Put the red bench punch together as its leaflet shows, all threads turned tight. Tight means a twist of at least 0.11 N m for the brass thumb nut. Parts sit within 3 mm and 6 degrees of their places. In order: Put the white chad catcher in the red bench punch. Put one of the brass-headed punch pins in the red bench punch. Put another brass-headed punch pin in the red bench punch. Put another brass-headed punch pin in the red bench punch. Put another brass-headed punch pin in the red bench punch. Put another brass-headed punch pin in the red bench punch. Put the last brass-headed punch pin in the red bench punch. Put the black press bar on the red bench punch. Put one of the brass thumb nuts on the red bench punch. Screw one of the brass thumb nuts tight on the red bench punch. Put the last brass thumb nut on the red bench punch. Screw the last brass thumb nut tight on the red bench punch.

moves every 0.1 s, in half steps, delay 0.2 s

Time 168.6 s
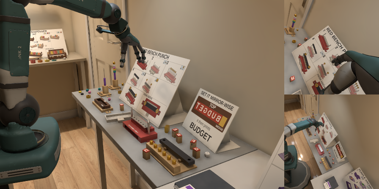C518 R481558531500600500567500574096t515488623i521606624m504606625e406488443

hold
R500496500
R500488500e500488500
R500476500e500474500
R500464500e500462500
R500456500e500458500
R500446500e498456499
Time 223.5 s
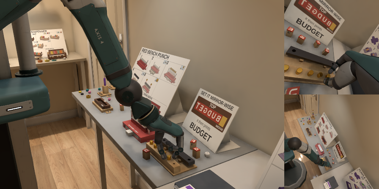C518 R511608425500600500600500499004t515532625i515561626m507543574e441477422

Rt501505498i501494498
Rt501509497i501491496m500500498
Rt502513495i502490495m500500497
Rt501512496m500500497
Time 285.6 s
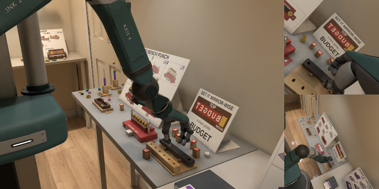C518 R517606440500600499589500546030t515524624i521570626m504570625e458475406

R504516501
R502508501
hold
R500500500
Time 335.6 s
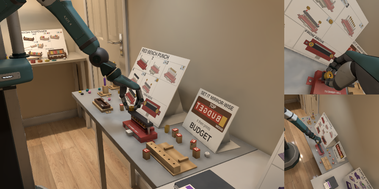C518 R480597501501600493600499501016t511531624i524561625m507563625e394477506

R498500493522532496500t510527490
R498500493522530496500
R498500493522530496500
R496502493522530494500t512527489i497488495
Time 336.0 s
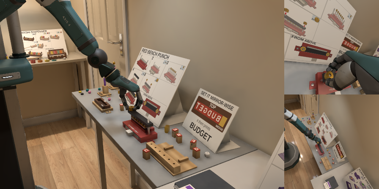C518 R480597501503600509598499479015t510532624i524561625m507563625e394477504

R495502495523530492500
R495502495524530490500
R495504496524530488500t514527489
R495504496522528487500
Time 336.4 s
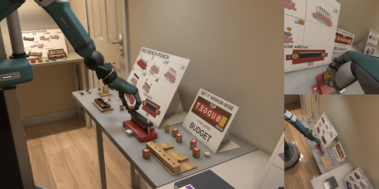C518 R479597501511597522591499459015t510532624i524562625m507563624e394477503

R495504496522526489500
R495506496519522491500
R497506497514516494500t517527489i498486495m498486495
R497506497509510498500
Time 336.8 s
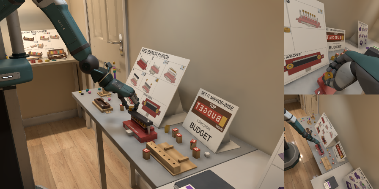C518 R479597501525591533582499442016t510532624i524562625m507563625e394477503

hold
hold
hold
Ri498493497m499484493
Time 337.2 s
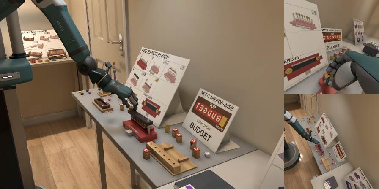C518 R479596501530588536578499438014t514532624i524558624m506564625e394477503

Rt510525490i498493498m499486494
Rt505512497i499497499m500493498
Rt500499500i500501500m500501500
Rt500497500i500503500m500503500
Rt501496500i500505500m500505500
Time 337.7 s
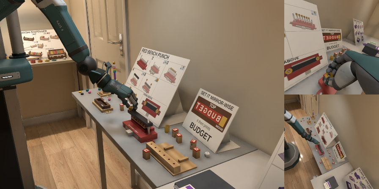C518 R479596501530588536578499438015t514531624i524557624m506564626e394477503

Rt501493499i500511501m500508500
Rt501494500i500514502m500508500
Rt500496500i500516503m500507501
Ri500515503m500505501
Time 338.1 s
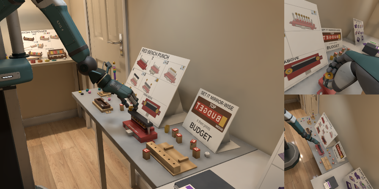C518 R479597501529588536578500437024t515525624i523560622m506569625e394477503

R500506500497496503500t500501500i500502501
R499504502493492504500t500501500i500497500
R501504502488486507500i500494499
R503504503482478512500m499504502
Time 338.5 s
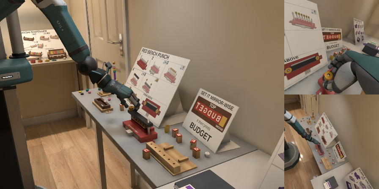C518 R479597500528589536579500438034t515523624i524575626m507571624e394477502

R505504504477474515500i500498500
R505502505477472515500m499504502
R505502505478470513500m500504503
R505502505478470511500
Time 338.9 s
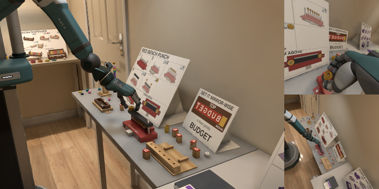C518 R479597500517595527587499451032t515524624i524570625m506571624e393477503

R504502507477468508500
R502504507477468508500
R502504507478468506500
R502502507478468506500
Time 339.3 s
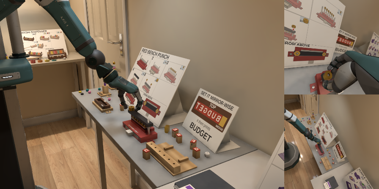C518 R479597500506599514595499470032t515524624i524570625m506573626e393477504

R500502508478468504500m501502500
R500502506477468502500m501501500
R500500506477468500500
R500498506477468500500m500496499
